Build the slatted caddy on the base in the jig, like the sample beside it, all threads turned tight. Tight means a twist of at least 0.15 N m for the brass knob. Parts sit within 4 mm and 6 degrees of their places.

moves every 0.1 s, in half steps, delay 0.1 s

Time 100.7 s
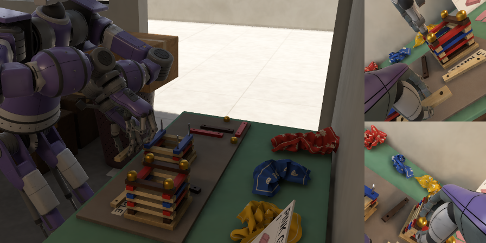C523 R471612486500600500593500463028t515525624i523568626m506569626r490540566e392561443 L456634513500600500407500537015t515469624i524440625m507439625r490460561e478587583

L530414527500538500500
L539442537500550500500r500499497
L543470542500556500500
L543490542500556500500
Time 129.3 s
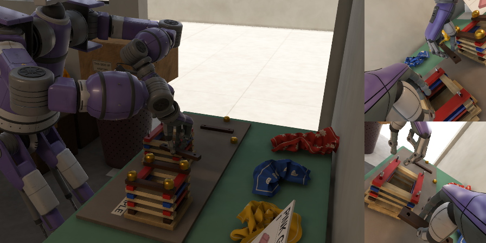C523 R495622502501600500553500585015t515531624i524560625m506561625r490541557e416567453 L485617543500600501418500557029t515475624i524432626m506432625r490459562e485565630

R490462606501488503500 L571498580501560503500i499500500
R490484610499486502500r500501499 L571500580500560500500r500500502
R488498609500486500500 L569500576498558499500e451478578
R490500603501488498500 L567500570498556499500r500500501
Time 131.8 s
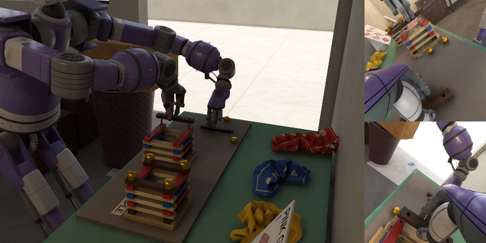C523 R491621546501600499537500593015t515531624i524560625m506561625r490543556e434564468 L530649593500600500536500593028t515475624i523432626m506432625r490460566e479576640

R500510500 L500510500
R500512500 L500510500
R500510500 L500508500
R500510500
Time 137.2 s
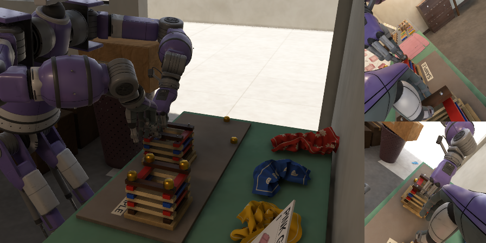C523 R471612486500600500536500593027t515526624i524569626m507568626r490540566e394561443 L481626522502600499536500593015t515469624i523439625m506439625r490456555e488564616

L500508500
hold
hold
hold
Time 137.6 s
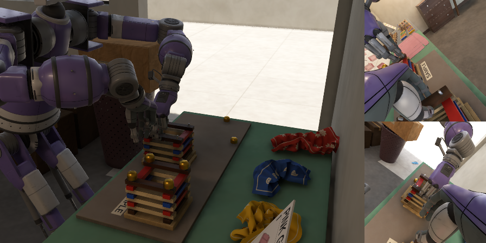C523 R471612486500600500536500593027t515526624i524569626m507568626r490540566e394561443 L481627522502600499536500593015t515469624i523439625m506439625r490456555e488565616

R508500519500494500500t500496500i499503499m500504499 Lt501491497i499505498m500504498
R515500534500490500500 L500498500t500499500i500501500m500501500
R511500528i500503500 Lt500501500i500499500m500499500
R504500509498498499500 L502496501t500501500i500498500m500498500
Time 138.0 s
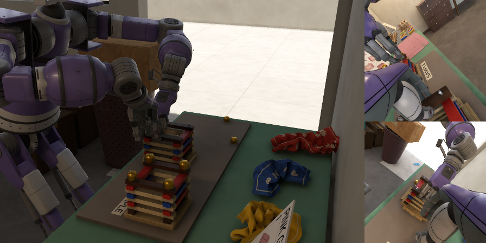C523 R472612490500600500533500595032t515523624i524571625m507571625r490540566e398561444 L481627522502600499536500593016t515470624i523439625m506439625r490456555e488565616

R499500502 L503478502500496500500t500501500i500498500m500498500
R501500505500498500500 L512462507500490500500t500502500i500497500m500497500e502472513
R509500524502492501500 L533464522500478500500t500508500i500491500m500492500r500502504e499468530
R517500545500486500500 L556476536501464503500t500506500m500492500r500501505
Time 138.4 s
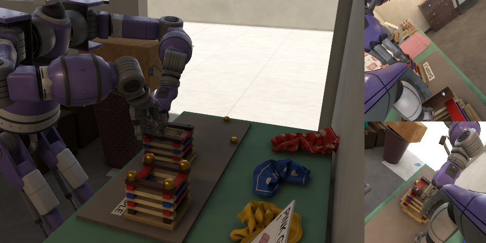C523 R473612491500600500531500595035t515522624i524572625m507572625r490540566e399562444 L482623522503600499533500595021t515472624i523436626m506436625r490456555e488562618

R522500557500482500500 L573486546501452503500r500501505
R522502560500482500500 L582496554500444500500t500501500r500501506
R523500558500482500500e553496525 L584500555500442500500
R522500560500482500500 L586500556500440500500r500501504
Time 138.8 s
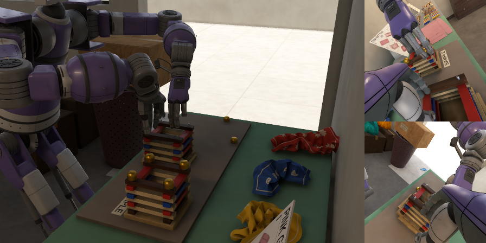C523 R477612502500600500520500598035t515522624i524572625m507572625r490540566e408563448 L496619532502600500500500600035t515478624i523428626m506428625r490458561e486558628

R522498560500482500500 L585500553500442500500r500501502e489490533
R522500560500482500500 L587500554500442500500e490490529
R525500559501480498500 L587500554500442500500e492494521
R525500559501480498500 L584502555500444500500r500500501e494500515
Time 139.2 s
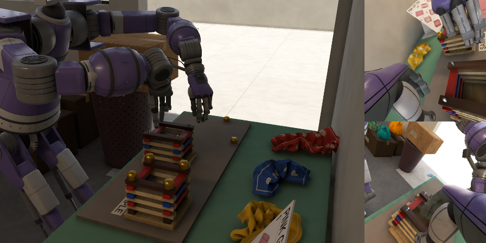C523 R482612515500600500506500600035t515522624i524572625m507572625r490540566e420562455 L515619544501600500458500591035t515478624i523428626m506428625r490460565e484557636

R522500560500482500500 L586502556500442500500e496500511
R523500563500482500500 L583508552500442500500
R533502585500474500500 L581532551500444500500
R543500607500466500500e578500603 L576556548500448500500
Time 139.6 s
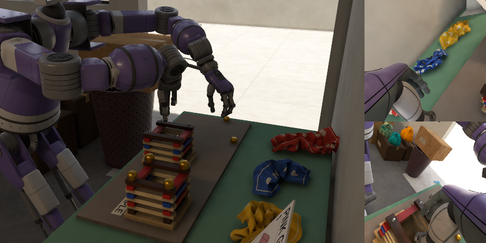C523 R487612528500600500492500600035t515522624i524572625m507572625r490540566e431563465 L533620555500600500424500565035t515478624i523428626m506428625r490460566e483557638

R544510617500464500500e579502622 L560588540500460500500
R540522608499466497500e562508623 L538598525501474498500
R527558579501476498500e541528603 L517584510501486498500
R518590548500486500500e519544577 L504556500
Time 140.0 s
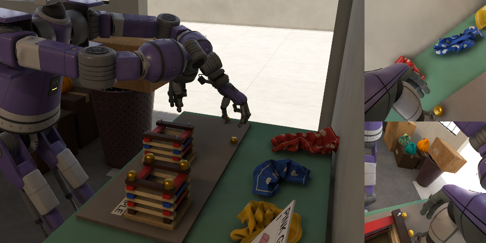C523 R496614552500600500467500594035t515522624i524572625m507572625r490540566e447564489 L546637564499600500408499539035t515478624i523428626m506428625r490460566e484565633

R508612521e504556551 L498530499
R503614507499498497500e496558535 L498510499
R500592500e495546525
R499562497
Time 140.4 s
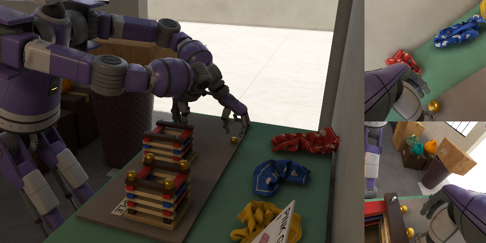C523 R498636558500600500460500592035t515522624i524572625m507572625r490540566e449575503 L547644564500600500407500537035t515478624i523428626m506428625r490460566e484568631

R501528498
hold
hold
hold
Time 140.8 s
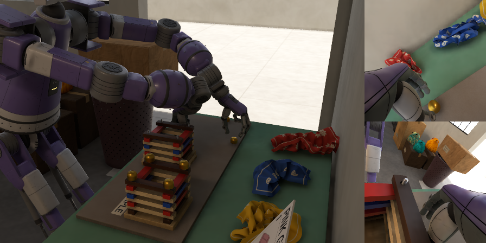C523 R498644558500600500460500592035t515522624i524572625m507572625r490540566e448579505 L547644564500600500407500537035t515478624i523428626m506428625r490460566e484568631

hold
R500512500 L500512500
R500524500 L500524500
R500526500 L500526500
R500522500 L500522500
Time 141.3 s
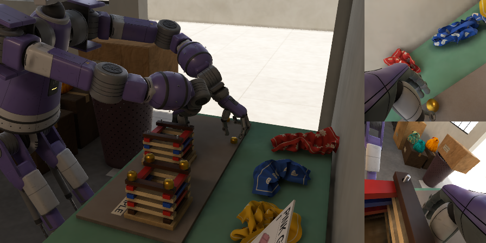C523 R498647558500600500460500592035t515522624i524572625m507572625r490540566e448581507 L547647564500600500407500537035t515478624i523428626m506428625r490460566e484570630

R500520500 L500520500
R500516500 L500514500
L500508500
hold
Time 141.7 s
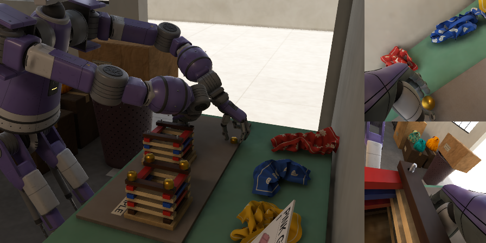C523 R498651558500600500460500592035t515522624i524572625m507572625r490540566e448583508 L547651564500600500407500537035t515478624i523428626m506428625r490460566e484572630

hold
hold
R500502500t500506500i500494500m500495500 Lt500495500i500506500m500506500
Rt500511500i500489500m500490500 L500502500t500490500i500511500m500511500
Rt500504500i499498500m499499500 Lt500497500i500502500m500502500r500500499
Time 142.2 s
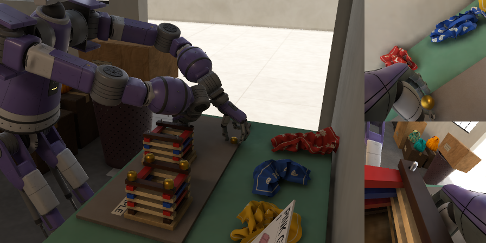C523 R498651558500600500460500592030t515524624i524569626m507570625r490540566e447583509 L547651564500600500407500537030t515476624i523431626m506431626r490460566e484572630

Rt501509498i499496499m499497499r500500498 Lt501491498i500504498m500504498r500500498
Rt501514496i499495498m499496498r500500497 Lt502485496i499506498m500505497r500500497
Rt502520494i499489497m500490497 L500496500t502480494i499511497m500510496r500500497
Rt501514496i499491498m500493498r500500497 L500482500t501483495r500500497
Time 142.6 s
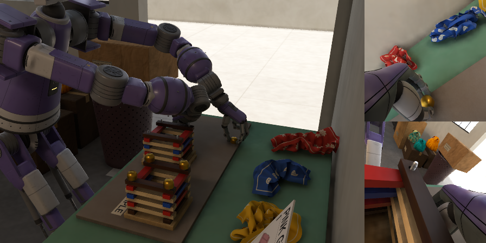C523 R498651558500600500460500592019t515532623i524566625m506566624r490540564e447583509 L547651564500600500407500537019t515469624i523435625m506435624r490460564e484572629

Ri499490497m500493498r500500497 L496462500r500500497
R500492500t501514496 L481432496m499508497r500500497
R500478500t501515495r500500497 L464408490499502502500r500500497e497450533
R500452500m500493498 L443402487499506502500e494446538
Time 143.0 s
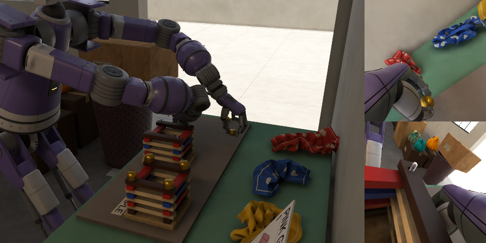C523 R498650558500600500460500592018t515532624i524565625m506565624r490540561e448583508 L544641564500600500407500537019t515469624i524436625m506436624r490460560e484569632

R499430497500498500500t502516495r500501497 L428412485500506500500t502483494r500499497e491456534
R500408488500496500500t502517494m500492497 L430436484500506500500
R498398476499490502500r500501498e508444467 L443460487
R498404452501480503500r500501498e506444471 L449474488501504503500r500499499
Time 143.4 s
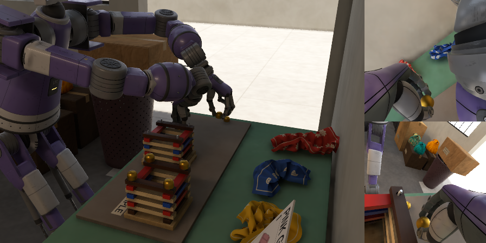C523 R498634557501600500458500591018t515532624i524565625m506565625r490541557e448576502 L530625560501600500409501541018t515469623i524436625m506436624r490459557e482560640

R497416431502472501500e502454473 L445474486502504501500
R496440409500462500500e500466481 L422480482502506501500
R496464393500456500500e500472488 L396488475500508500500
R496484390499454502500 L385496474499510502500
